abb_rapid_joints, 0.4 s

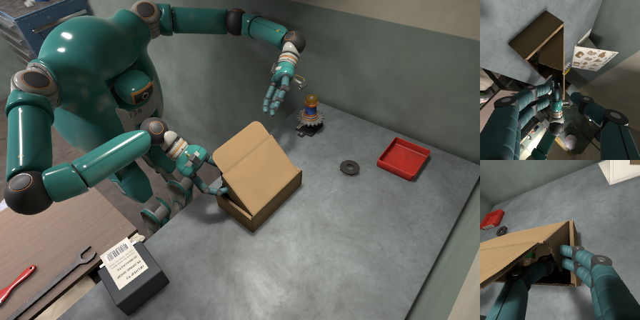R joints 70 61 -63 121 -149 73 11, 560 -169 958, 76 6 -65, -19 -93 -31, 0, tips 0 -7 144, 12 6 145, -12 9 145. L joints 73 54 -51 71 -42 60 -36, 590 88 1047, 9 -92 -39, 59 -27 76, 32, tips 0 25 145, 12 -24 147, -12 -24 147. Torso joints 474. Base. Camera 904 -580 1614, -39 57 -72, 88 47 -10
T_ROB_R: MoveAbsJ [69.8,61.4,-63.2,120.6,-149.4,72.8,11.0], vmax, fine, tool0;
T_ROB_R: g_MoveTo 0.0;
T_ROB_R: Set_thumb [0.0,-7.2,143.6];
T_ROB_R: Set_index [11.5,6.3,144.6];
T_ROB_R: Set_middle [-11.5,8.8,145.0];
T_ROB_L: MoveAbsJ [73.0,53.6,-51.0,70.9,-42.4,60.3,-36.5], vmax, fine, tool0;
T_ROB_L: g_MoveTo 31.8;
T_ROB_L: Set_thumb [0.0,25.0,145.4];
T_ROB_L: Set_index [11.5,-23.6,146.7];
T_ROB_L: Set_middle [-11.5,-24.2,146.5];
Set_torso [473.6];
Set_base [0.0,0.0,0.0];

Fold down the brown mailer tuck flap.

T_ROB_R: MoveAbsJ [69.7,61.4,-63.2,120.4,-149.0,72.3,10.8], vmax, fine, tool0;
T_ROB_R: Set_thumb [0.0,16.7,127.8];
T_ROB_R: Set_index [11.5,-5.8,140.4];
T_ROB_R: Set_middle [-11.5,-11.1,135.0];
T_ROB_L: MoveAbsJ [73.5,49.1,-52.6,74.7,-43.2,52.8,-29.9], vmax, fine, tool0;
T_ROB_L: g_MoveTo 22.7;
T_ROB_L: Set_thumb [0.0,21.1,144.4];
T_ROB_L: Set_index [11.5,-19.9,145.7];
T_ROB_L: Set_middle [-11.5,-21.4,145.5];
Set_base [0.1,0.0,0.0];
